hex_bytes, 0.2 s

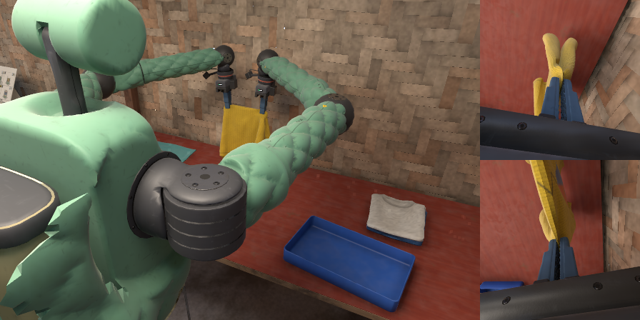R 97 552 1404, -6 100 3, 40 0 92, 3. L -50 553 1468, 7 100 -3, 40 0 92, 5. Base. Camera 1644, 0 49 87, 100 0 0

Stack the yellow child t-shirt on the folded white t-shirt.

8107FE801800800800FAB813801802800800800FA98007CC7FD
